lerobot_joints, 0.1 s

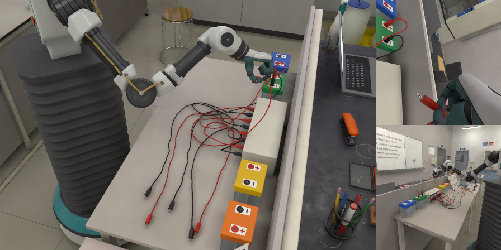R joints 23 39 99 16 -74 -7, 540 -515 288, 15 -46 -87, 99 4 15, 0, tips 17 36 106, 19 54 108, 6 43 67, -10 41 60, -22 41 54. Torso joints 412. Base. Camera -145 -1314 1019, 33 66 -67, 90 -44 0
{"j1.pos": 23.0, "j2.pos": 39.1, "j3.pos": 99.1, "j4.pos": 15.5, "j5.pos": -73.6, "j6.pos": -7.0, "grip.pos": 0, "thumb_x.pos": 17.5, "thumb_y.pos": 36.5, "thumb_z.pos": 106.1, "index_x.pos": 18.8, "index_y.pos": 54.3, "index_z.pos": 108.2, "middle_x.pos": 6.4, "middle_y.pos": 43.4, "middle_z.pos": 67.5, "ring_x.pos": -9.9, "ring_y.pos": 41.1, "ring_z.pos": 60.1, "little_x.pos": -21.7, "little_y.pos": 40.6, "little_z.pos": 54.4, "t1.pos": 412.1, "forward.pos": 0.0, "left.pos": 0.0, "turn_left.pos": 0.0}

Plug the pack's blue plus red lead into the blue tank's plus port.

{"j1.pos": 23.0, "j2.pos": 39.3, "j3.pos": 98.9, "j4.pos": 15.6, "j5.pos": -73.4, "j6.pos": -7.0, "grip.pos": 0, "thumb_x.pos": 17.5, "thumb_y.pos": 38.7, "thumb_z.pos": 104.7, "index_x.pos": 19.3, "index_y.pos": 51.3, "index_z.pos": 106.7, "middle_x.pos": 6.3, "middle_y.pos": 43.6, "middle_z.pos": 67.0, "ring_x.pos": -10.0, "ring_y.pos": 41.0, "ring_z.pos": 60.1, "little_x.pos": -21.3, "little_y.pos": 40.7, "little_z.pos": 54.4, "t1.pos": 412.1, "forward.pos": 39.8, "left.pos": 37.2, "turn_left.pos": 4.3}
